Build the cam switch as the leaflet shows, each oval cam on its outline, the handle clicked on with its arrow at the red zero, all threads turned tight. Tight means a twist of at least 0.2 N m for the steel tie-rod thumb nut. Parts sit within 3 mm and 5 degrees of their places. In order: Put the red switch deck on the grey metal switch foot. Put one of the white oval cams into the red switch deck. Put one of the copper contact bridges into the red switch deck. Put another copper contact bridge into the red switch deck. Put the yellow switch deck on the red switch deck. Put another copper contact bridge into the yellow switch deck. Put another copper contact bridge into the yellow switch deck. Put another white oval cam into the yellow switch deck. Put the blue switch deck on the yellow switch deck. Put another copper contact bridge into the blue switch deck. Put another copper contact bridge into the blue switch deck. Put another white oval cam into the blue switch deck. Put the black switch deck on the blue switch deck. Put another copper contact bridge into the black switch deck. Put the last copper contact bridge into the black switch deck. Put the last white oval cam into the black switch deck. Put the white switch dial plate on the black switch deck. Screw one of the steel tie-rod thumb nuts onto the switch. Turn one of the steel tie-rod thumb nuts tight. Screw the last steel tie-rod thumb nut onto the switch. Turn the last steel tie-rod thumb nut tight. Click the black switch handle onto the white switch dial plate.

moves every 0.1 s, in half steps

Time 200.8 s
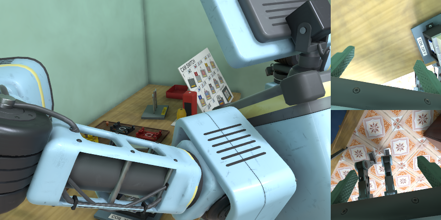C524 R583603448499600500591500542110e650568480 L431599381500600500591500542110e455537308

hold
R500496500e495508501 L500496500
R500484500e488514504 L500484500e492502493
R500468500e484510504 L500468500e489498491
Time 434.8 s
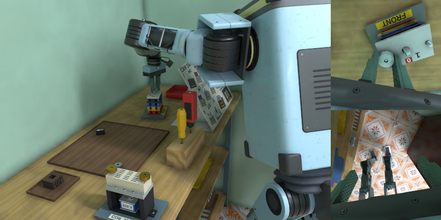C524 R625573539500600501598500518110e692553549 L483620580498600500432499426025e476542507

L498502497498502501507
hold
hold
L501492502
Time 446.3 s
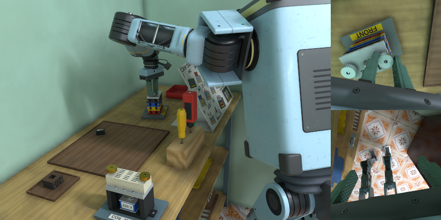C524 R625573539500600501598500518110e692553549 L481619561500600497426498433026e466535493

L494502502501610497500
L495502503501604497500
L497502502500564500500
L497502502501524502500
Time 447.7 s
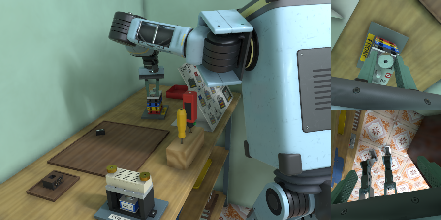C524 R625573539500600501598500518110e692553549 L481619561500600497400500497033e466534493

L500500500500496500500
L498502501501462502500e506484505
L497502502501422502500
L498498504502398503500
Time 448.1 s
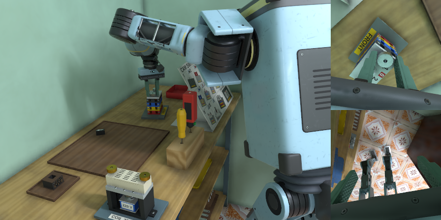C524 R625573539500600501598500518110e692553549 L480619561500600498408499460033e467532494

L498500501499388503500
L500500500499384503500
L500500500501384502500
L500500500502386503500
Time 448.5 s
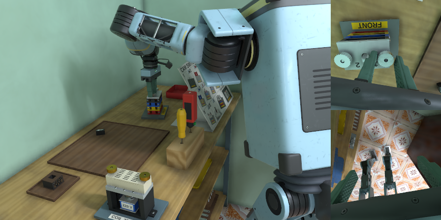C524 R625573539500600501598500518110e692553549 L480619561500600498470498405033e468530495

L500500500499390503500
L502500499499392503500
L500500500499388503500e503494501
L500500500501386502500
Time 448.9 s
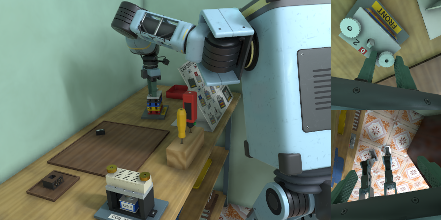C524 R625573539500600501598500518110e692553549 L480619561500600497550498413033e469528496

L500500500501384502500
L501498502501384504500
L500500500499384503500
L500500500501386502500
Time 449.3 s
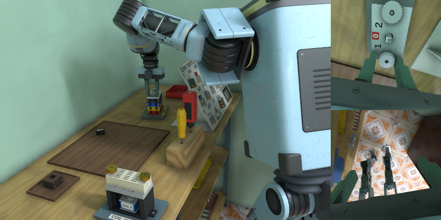C524 R625573539500600501598500518110e692553549 L480619561500600498598500482033e471525497

L500500500501384502500
L500500500499384503500
L500500500499386503500
L500500500501384502500
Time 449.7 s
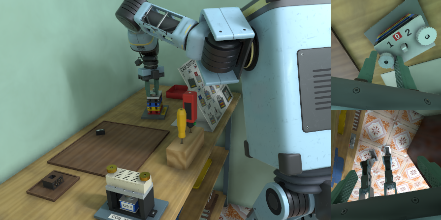C524 R625573539500600501598500518110e692553549 L480619561500600497578502563033e473522499

L500500500502384503500e524474513
L500500500501384504500
L503500501499384503500
L502502499501384502500
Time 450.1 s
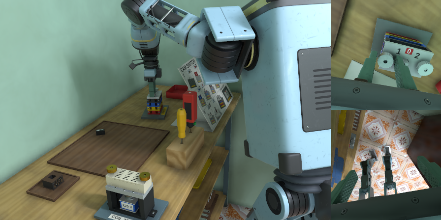C524 R625573539500600501598500518110e692553549 L480619561499600497502503600033e478517502

L500500500501386502500
L500498500501386502500
L498498501501384504500e515488507
L500500500499406503490
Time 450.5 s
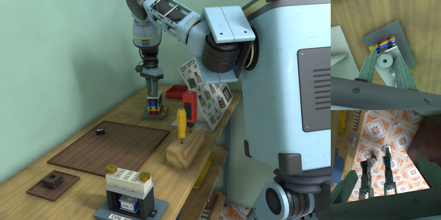C524 R625573539500600501598500518110e692553549 L480619561499600497426501568033e482513504

L500502500500452500500e498504501
hold
hold
hold
hold
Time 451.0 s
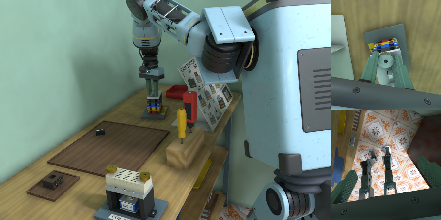C524 R625573539500600501598500518110e692553549 L480619561500600497418502558026e482514504

L498500501500544500500e469526483
L498500501499588498500e439552462
L498500501501602497500e439558462
Re502496499 L498500501501604497500
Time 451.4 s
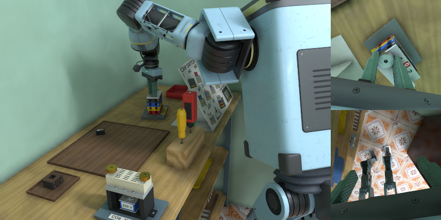C524 R625573539500600501598500518110e692553550 L480619561499600497456502590026e473522499

L497500502501604497500
L497500502499606496500
L496500501499606498500
L496500501499606498500
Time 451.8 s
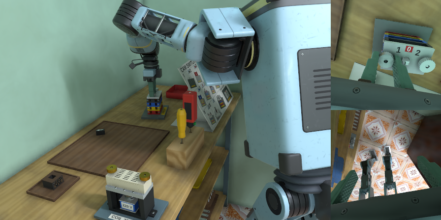C524 R625573539500600501598500518110e692553549 L480619561500600498531502595026e470526496

L497500499499606498500
L497500502499606498500
L497500502499606498500
L496500501501604497500
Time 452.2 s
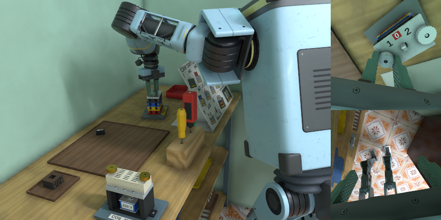C524 R625573539500600501598500518110e692552549 L480619561500600497589502546026e469528496

L497500499501604497500
L497500499501606497500
L497500499499606498500
L497500499499604498500
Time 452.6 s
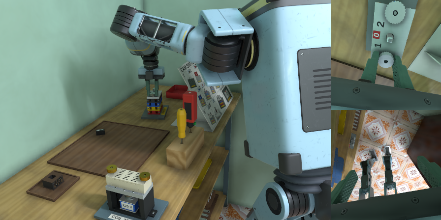C524 R625573539500600501598500518110e692552549 L480619561500600498595500470026e468530494

L497500499499602498500
L497500499499604498500
L497500499499604498500
L497500499499604498500
